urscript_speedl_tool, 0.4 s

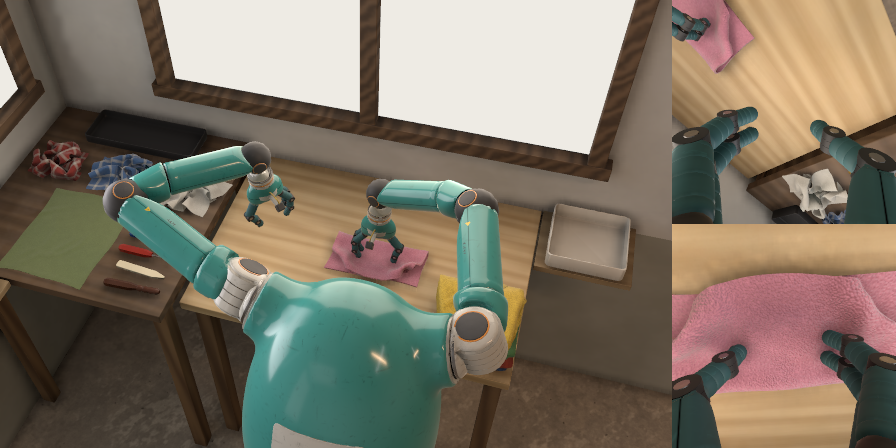R 72 1625 1323, -3 100 1, -95 -3 30, 76, tips 0 -47 145, 12 46 147, -12 46 146. L -192 1457 1317, 7 99 15, -84 14 -52, 53, tips 0 36 145, 12 -34 147, -12 -34 146. Base. Camera 2407, -2 75 66, 100 2 0

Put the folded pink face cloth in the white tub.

speedl(in_tool([0.000, 0.000, 0.000, 0.00, 0.00, 0.00]), a=5) # right
rq_move(171) # right
set_thumb([0.000, 0.052, -0.005]) # right
set_index([0.000, -0.040, -0.003]) # right
set_middle([0.000, -0.041, -0.003]) # right
speedl(in_tool([0.000, 0.000, 0.000, 0.00, 0.00, 0.00]), a=5) # left
rq_move(147) # left
set_thumb([0.000, 0.000, 0.000]) # left
set_index([0.000, 0.000, 0.000]) # left
set_middle([0.000, 0.000, 0.000]) # left
set_base([0.000, 0.000, 0.000])
